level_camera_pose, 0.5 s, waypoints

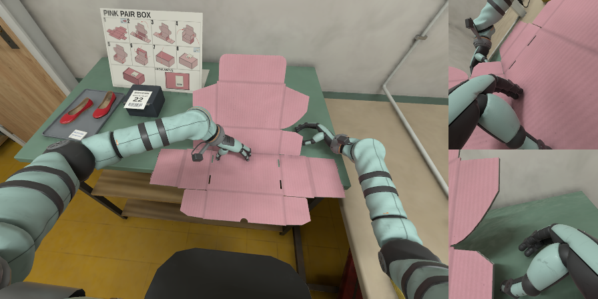R 263 534 445, -87 47 15, 15 -3 99, 50, tips 13 8 105, 18 71 106, 4 71 105. L 24 544 357, 3 100 9, -100 3 0, 81, tips 12 10 103, 18 -89 104, 4 -90 106. Base. Head 6 50. Camera 1407, -1 81 59, 100 1 0
R566633361413547515515497599050t500500500i500500500m500500500 L506636339503600509400503500081t500500500i500500500m500500500 B500500500 E500500

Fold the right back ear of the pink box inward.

R561633353410543507511507599050i500501500 L506637339501600509400501500081t501496500m499501501
